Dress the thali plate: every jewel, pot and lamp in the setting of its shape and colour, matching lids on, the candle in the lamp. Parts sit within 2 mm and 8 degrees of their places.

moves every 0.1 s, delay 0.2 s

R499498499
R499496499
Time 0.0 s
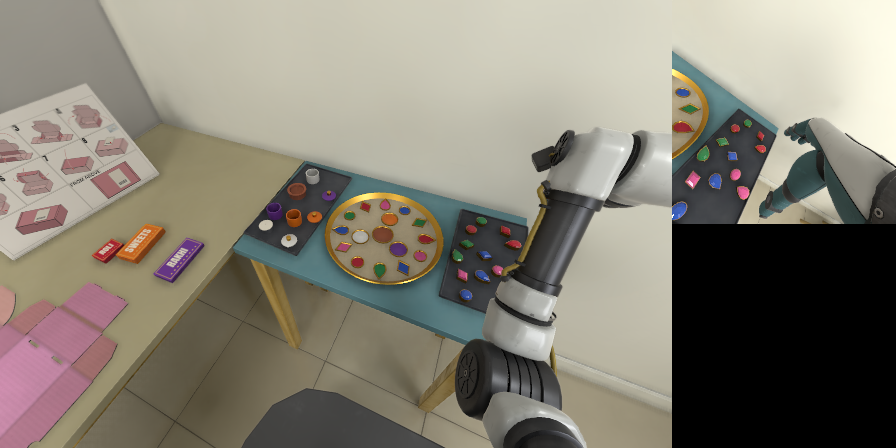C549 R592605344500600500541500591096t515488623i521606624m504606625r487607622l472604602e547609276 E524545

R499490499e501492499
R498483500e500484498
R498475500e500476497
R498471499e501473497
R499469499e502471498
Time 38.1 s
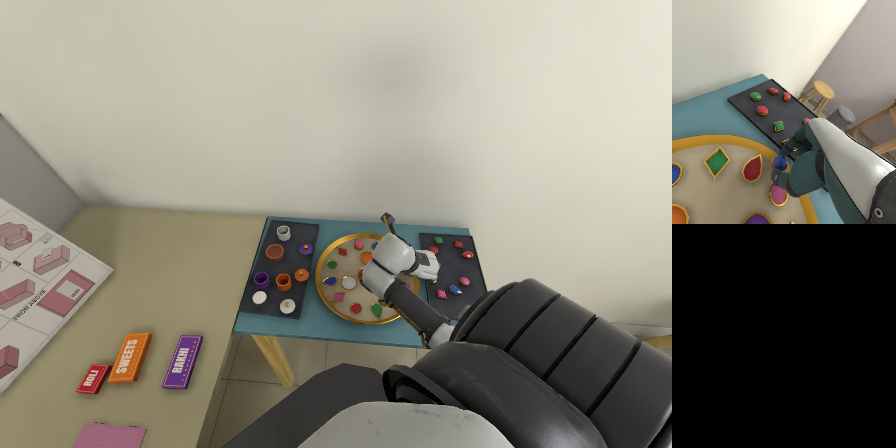C550 R547683367497599516598500518010t515528624i515564626m506544564r490541557l478541552e556631281 E464550

R458503549
R467504538
R480503524r499501499
R490502512
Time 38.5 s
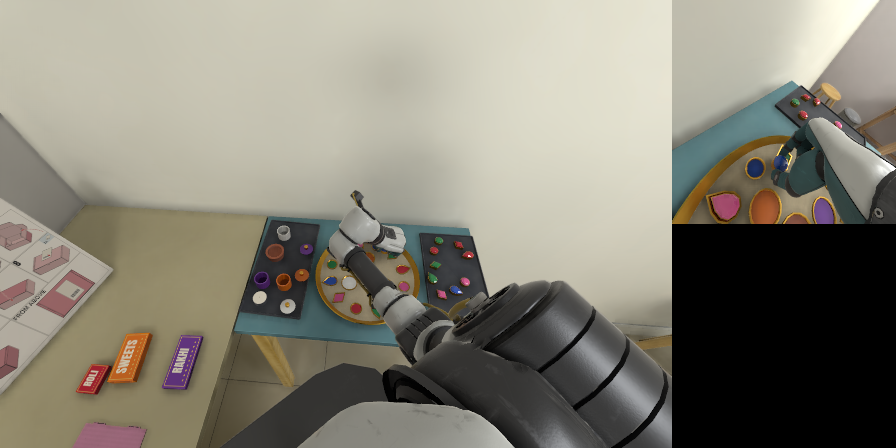C550 R531685386497599516598500518011t515528624i515564626m506545563r490542556l478542551e534630297 E464550

hold
R499499500
hold
hold
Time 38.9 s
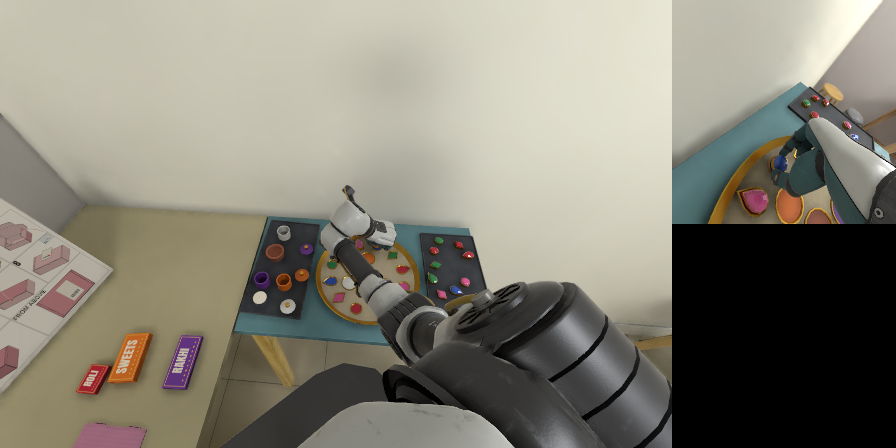C550 R529686390497599517598500518011t515528624i515564626m506545563r490542556l478542551e530628300 E464550

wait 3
R500498498
R501498498
hold
hold
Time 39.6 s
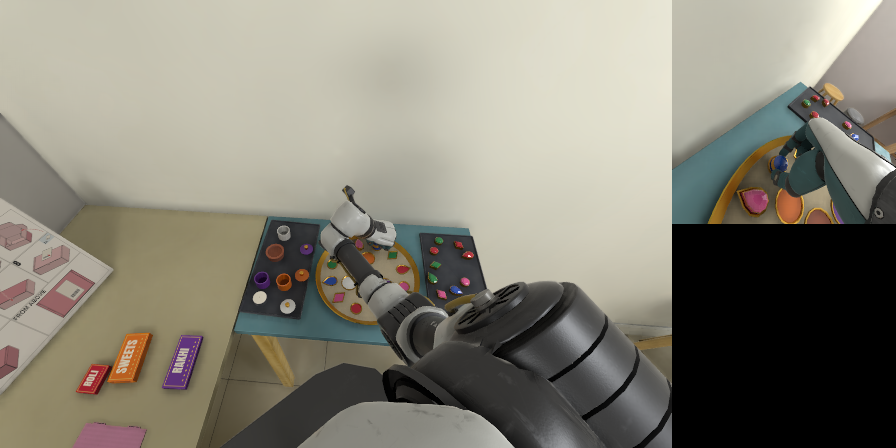C550 R529686389497599517598500518011t515528624i515564626m506545563r490542556l478542551e530628300 E464550

hold
R499499499
R500501499
R500503499
R500504499
R500504499
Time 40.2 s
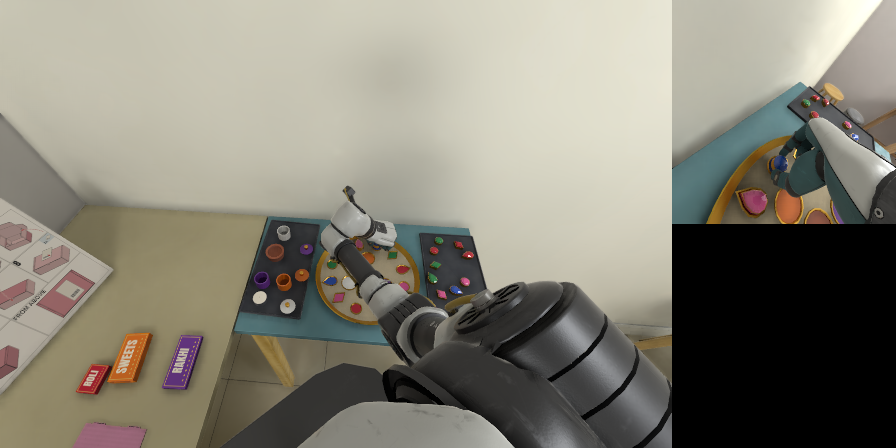C550 R529687389497599517598500518011t515528624i515564626m506545563r490542556l478542551e530628300 E464550

R500503499
R500503499
hold
hold
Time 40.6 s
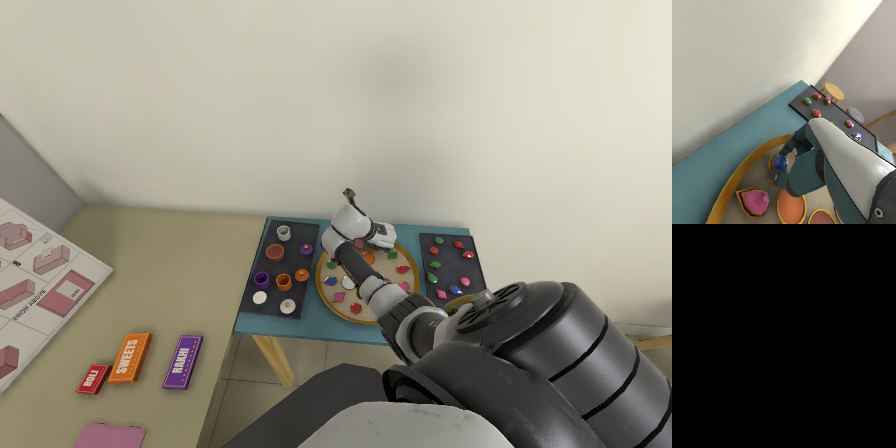C550 R529689389497599517598500518011t515528624i515563625m506545563r490542556l478542551e529628300 E464550

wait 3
Rt500506498i501494498
R499499498t500501500i500499500
Rt500498500i500502500
R499498498t500496500i500504500
R500495499t500493500i500509500m500500502r500499502l500499501
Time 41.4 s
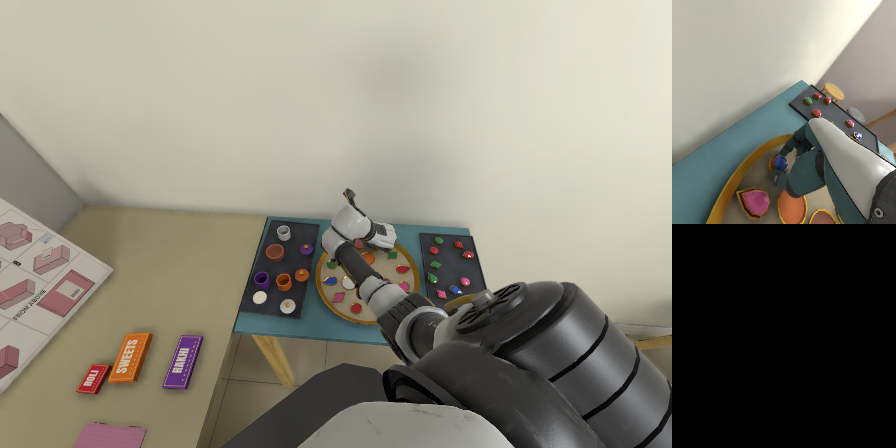C550 R529689389497598517598500518013t515527624i515565626m506545563r490542556l478542551e529628300 E464550

R500491499500500501500t500493500i500509500m500501504r500498506l501498505
R501486500t500497500i500505500m500498507r500499505l500499503
R503484499m500498508l501499505
R510486499501501500500t500501500i500499500m500498507r500500502l501499504
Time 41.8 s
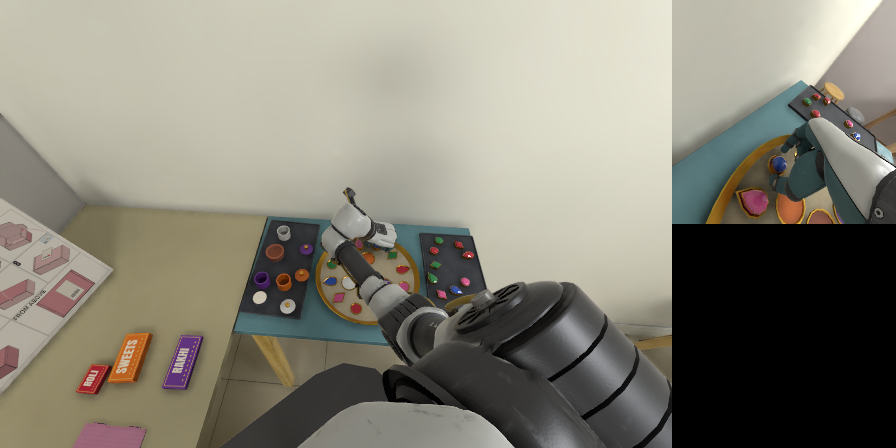C550 R529687389496598517598501518024t515520624i515574625m506545567r490541560l478540555e530629300 E464550

R521491499502502500500m500500504r500500502
R537495499503503500500t500501500i500499500r500500502l500499502
R551498498504503501500r500500502
R563498498505504501500r500500502l500500501
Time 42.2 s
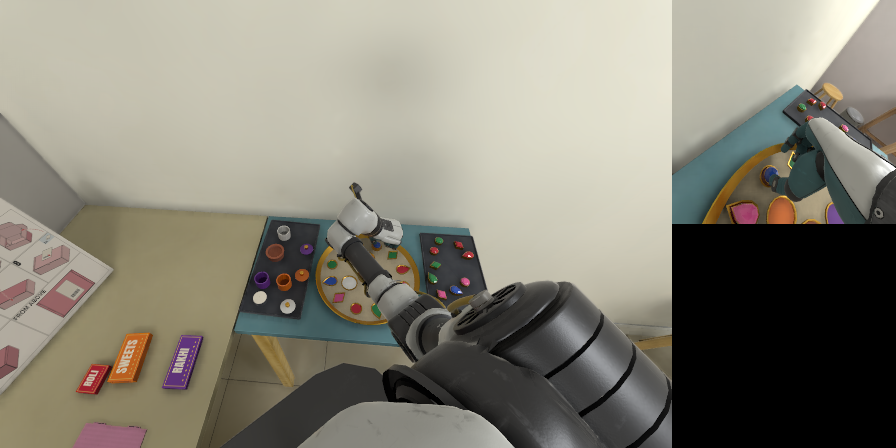C550 R536683389496598519599501516022t515521624i515573625m506543574r490541563l479539558e537629299 E464550

R568498497505505501500r500500502
R570498498506505500500r500500502
R571498498506505500500
R570499498506505500500
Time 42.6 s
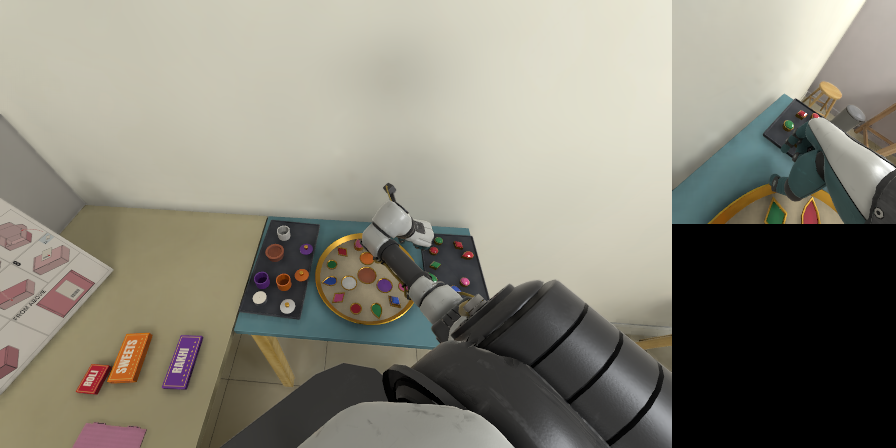C550 R561683389496597526599501511022t515521624i515573625m506543574r490541565l478539559e558625296 E464550

R565498498505505500500
R554500498504504500500
R541500499503503500500
R525500499
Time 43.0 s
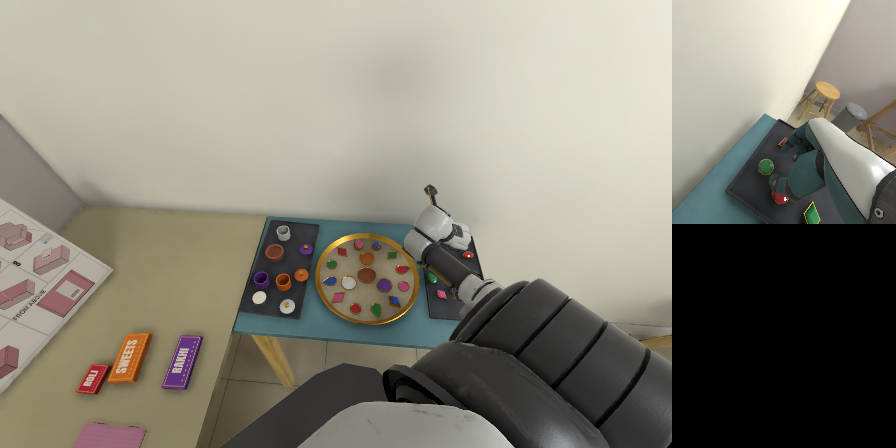C550 R585683389498595532600501505022t515521624i515573625m506543574r490541566l478539559e575616295 E464550

R512499499501501500500
R503499499
hold
R500498500500500499500
